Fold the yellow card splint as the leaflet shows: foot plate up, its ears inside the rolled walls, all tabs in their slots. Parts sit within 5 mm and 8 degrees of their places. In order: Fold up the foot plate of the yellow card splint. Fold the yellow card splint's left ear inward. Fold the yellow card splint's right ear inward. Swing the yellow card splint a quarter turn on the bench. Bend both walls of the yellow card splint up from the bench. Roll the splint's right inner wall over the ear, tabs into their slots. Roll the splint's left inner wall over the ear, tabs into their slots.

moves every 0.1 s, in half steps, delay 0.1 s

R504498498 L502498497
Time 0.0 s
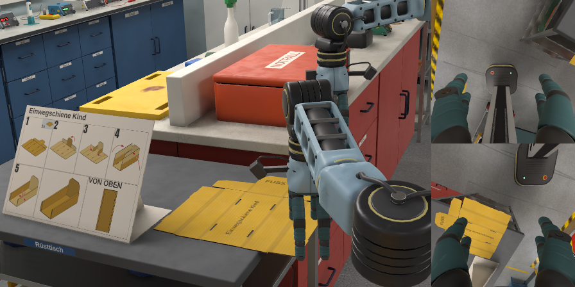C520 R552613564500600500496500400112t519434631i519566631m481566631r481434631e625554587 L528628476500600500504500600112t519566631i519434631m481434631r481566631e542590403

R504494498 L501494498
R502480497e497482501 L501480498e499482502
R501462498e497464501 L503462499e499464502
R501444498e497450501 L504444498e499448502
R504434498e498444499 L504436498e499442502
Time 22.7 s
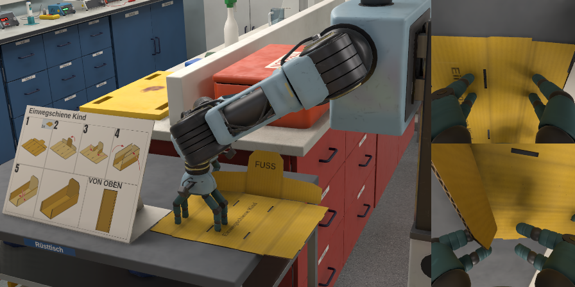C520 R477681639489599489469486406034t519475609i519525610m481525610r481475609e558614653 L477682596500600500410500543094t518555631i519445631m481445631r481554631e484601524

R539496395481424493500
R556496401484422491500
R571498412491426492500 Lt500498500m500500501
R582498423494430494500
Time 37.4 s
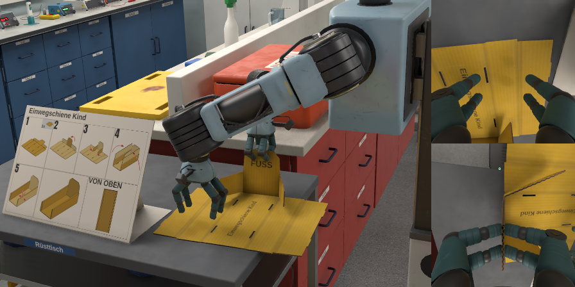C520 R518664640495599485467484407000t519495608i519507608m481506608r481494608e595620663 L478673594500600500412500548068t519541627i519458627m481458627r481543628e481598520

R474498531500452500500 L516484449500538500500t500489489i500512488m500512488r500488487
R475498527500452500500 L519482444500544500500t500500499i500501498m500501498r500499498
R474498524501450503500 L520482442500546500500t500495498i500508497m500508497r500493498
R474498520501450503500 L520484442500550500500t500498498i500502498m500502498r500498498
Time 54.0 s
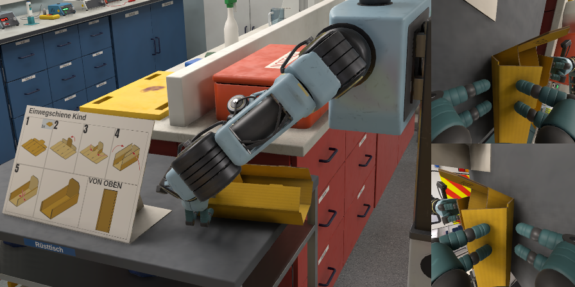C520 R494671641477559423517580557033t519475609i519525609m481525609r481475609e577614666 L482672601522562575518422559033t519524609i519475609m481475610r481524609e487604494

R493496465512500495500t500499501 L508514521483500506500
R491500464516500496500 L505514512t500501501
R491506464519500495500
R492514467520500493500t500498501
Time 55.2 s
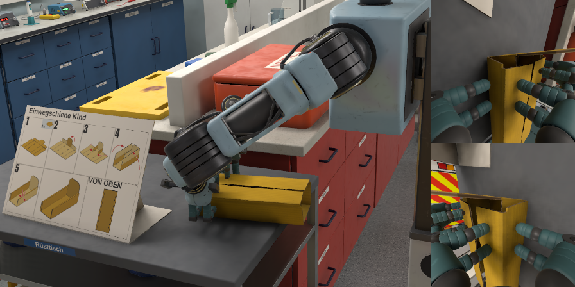C520 R491673631481573434521569570034t519475610i519525609m481525609r481475610e576613666 L483674606521569569520427566035t519526610i519475609m481475610r481525610e484601500

R497510482511500497500
R494516475520500493500e484506491
R496522479531500491500i500499500m500499500 Le496498507
R499528486538500487500t500504498i500496498m500496498r500506497
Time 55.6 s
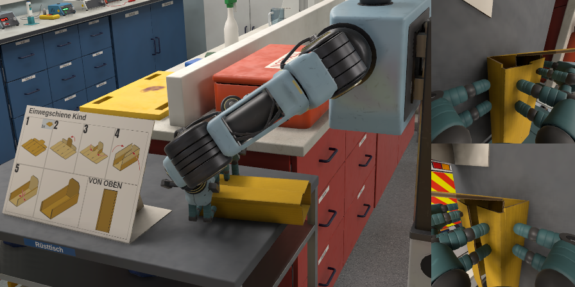C520 R491674629482576438522565573031t519474610i519521609m481521609r481474610e575613666 L483674606521569569520428566034t519525610i519475609m481475610r481525610e484601500

R499532490542500488500
R500534496545500487500
R501534498548498486500r500503500
R503536502549498485500 Lr500499500
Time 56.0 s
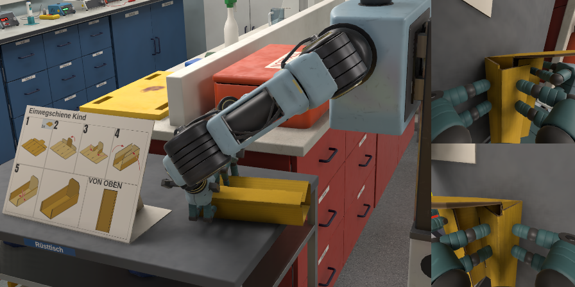C520 R491678629487589456526546585026t519477608i519519607m481519607r481478606e571612665 L483674606520569570520428566034t519525609i519475609m481475610r481526610e483601501

R503536506549500485500
R506530510548500486500
R505522515545500487500
R506516513536500491500i500497499m500497499r500503500
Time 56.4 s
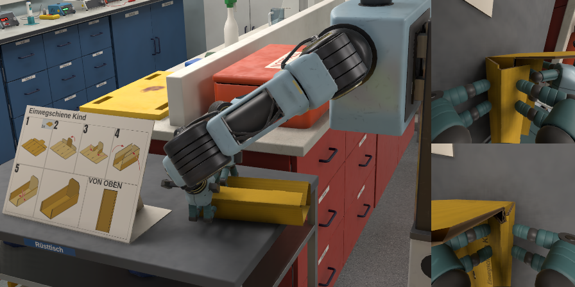C520 R491682630495598481528520594025t519477608i519519607m481518607r481478607e565611663 L483674606521569570520427566034t519525609i519475609m481475610r481525610e483601501

R505512515t500502500r500504500 Lr500499500
R506508510511500497500t500504498i500495498m500495498r500505498
Rt500504498i500495498m500495498r500506498
Rt500504498i500494498m500494498r500506498
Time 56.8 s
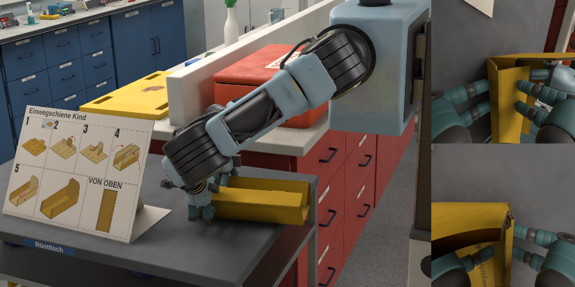C520 R491683631498600496528505596021t519479608i519516606m481516606r481480606e562610661 L483674606521569570520427566034t519525610i519475609m481475610r481525610e483601500

Rr500506498 Lt500501500
Rt500503498i500495498m500495498r500506498
Rt500504498i500495498m500495498r500507497
Ri500495498m500495498
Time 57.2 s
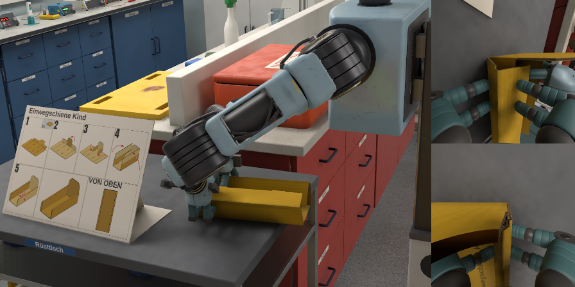C520 R492684632499600496529504596017t519481607i519514606m481514606r481481606e562610661 L483674606521569569520428566034t519525610i519475609m481475610r481525609e483601500

Ri500495498m500495498r500508497
Rt500504497i500494497m500494497r500508495
Rr500509495
Rt500504497i500494497m500494497 Lr500500501
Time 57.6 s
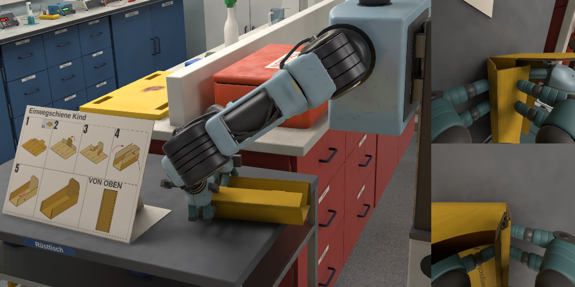C520 R492684632499600496529504596015t519482607i519513605m481512606r481482606e562610661 L483674606521569569520428566034t519525610i519475609m481475610r481525609e483601501

Rt500505497i500494497m500494496r500509494
Ri500493496m500493496r500510493
Rt500505496
Ri500493496m500493496r500511493
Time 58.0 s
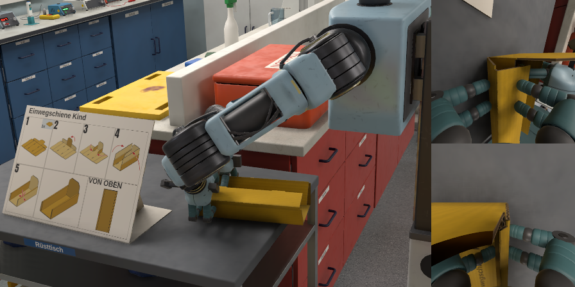C520 R492684632499600496529504596013t519483607i519512605m481512605r481483606e562610661 L483674606521569569520428566034t519525610i519475609m481475610r481525609e483601500

Rt500505496i500492496m500492496r500511492 Lr500501501
Ri500492495m500492495
Rt500506495r500512491
Ri500492495m500492495
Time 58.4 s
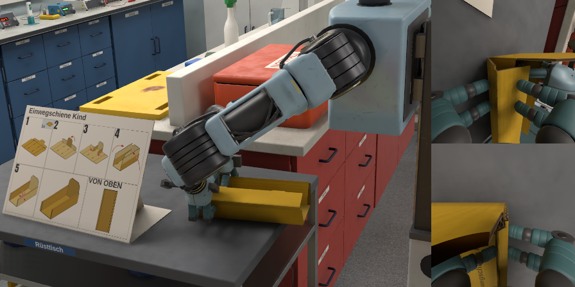C520 R492684632499600496529504596011t519483607i519511605m481511605r481484606e562610661 L483674606521569569520428566034t519525610i519475609m481475610r481525609e483601500

Rr500512490
Rt500506495i500491495m500491495r500513490 Lt500499500
Rt500506494i500491494m500491494r500513489 L502500497500500500500
Rm500491494r500513488 L499492483509500496500
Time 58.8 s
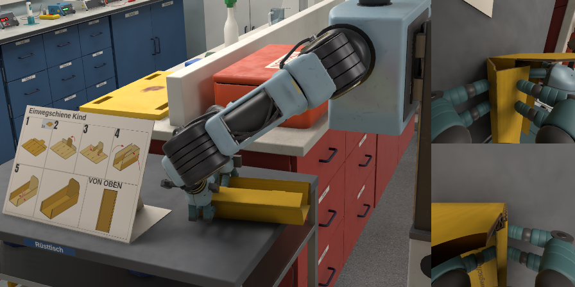C520 R492684632499600496529504596010t519484607i519510604m481510605r481485606e562610661 L483674606521569569520428566034t519525609i519475609m481475610r481525609e483601500

R500500496t500507494i500491494m500491494r500514488 L493484465519500495500r500500501
Rm500491494r500514487 L487486448519500495500
R500502496t500507493 L483492439511500497500t500501501
Rt500507493m500490494r500514487 L480502432496500502500r500499500
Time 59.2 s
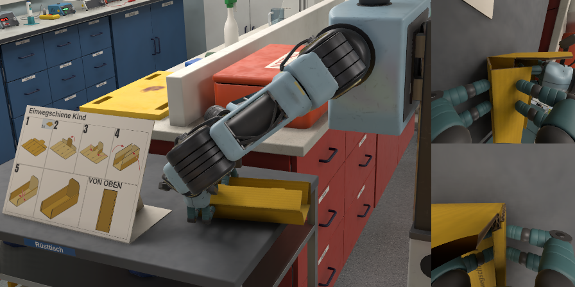C520 R492684632499600496529504596008t519485606i519509604m481509604r481486606e562610661 L482672602522563574518423561033t519524609i519475609m481475610r481526610e486602494

R501502498i500491494r500515486 L481506431484500504500r500499499
Rt500508492m500490493 L480498428477500507500
Ri500491494r500515485 L482478432475500506500t500500499
Ri500492495m500491494 L493444449473500507500
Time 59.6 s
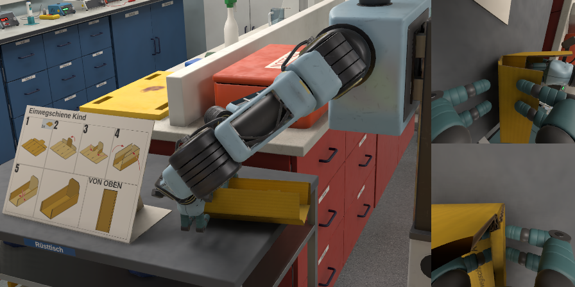C520 R492685632499600496529504596006t519485606i519507603m481508603r481487605e562611660 L479672591521567571519426564034t519525610i519475609m481475610r481525610e487599487

Ri500494497m500492496r500513486 L510414476470500508500
Ri500495498m500493497 L547408514477500507500
L584418550
L616434575497500501500
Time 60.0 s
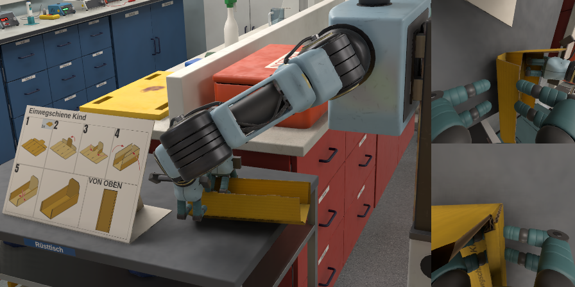C520 R492685632499600497528504596004t519486606i519506602m481507602r481488605e562611660 L479662585518577561522437574034t519525609i519475609m481475610r481525609e484589483

L631446589505500499500e479510564
Rt500507492 L632462599512500495500e483528580
Ri500495498m500493497r500513485 L625478611517500494500
L615496624523500493500
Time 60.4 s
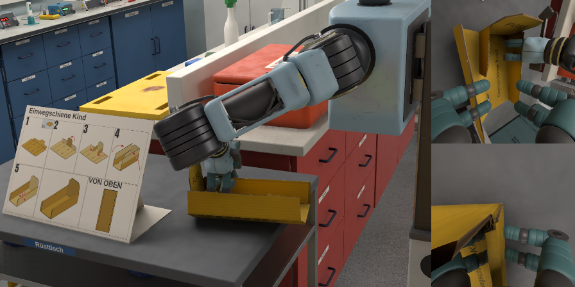C520 R492685632499600497528504596004t519486606i519506602m481507603r481488605e562611660 L498653599518577561522437574034t519525609i519475609m481475610r481525609e481590492

L606510635526500492500
L600522638526500492500
Rm500493498 L592532636526500492500e547580614
Ri500495499 L573538613520500493500e550564597
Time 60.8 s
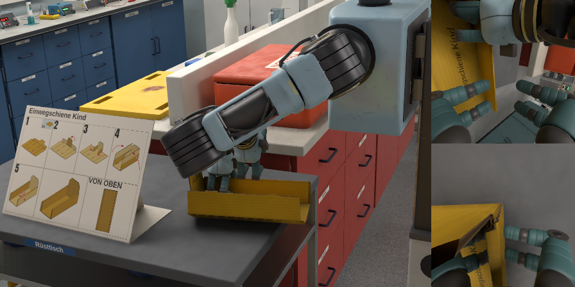C520 R492685632499600497528504596004t519486606i519506602m481507603r481488605e562611660 L516653620521569569520428566034t519525609i519475609m481475610r481525609e483601510

L552546584e544548575
Rt500507491 L529544550507498500500e534534545
R502500497r500513484 L515542523
R502502497 L503534506
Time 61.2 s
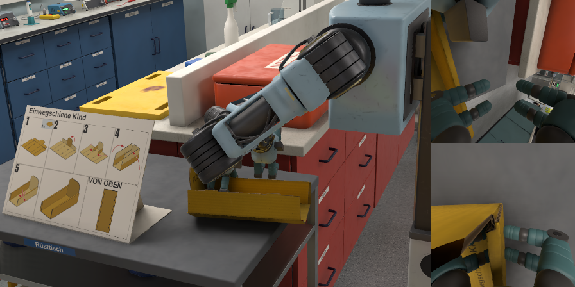C520 R492685632499600497528504596004t519486606i519506603m481507603r481488605e562611660 L526659636523562575518422560034t519525609i519475609m481475610r481525609e490610524

R501504498 L502528501
hold
Li500499501
R501504498m500494498
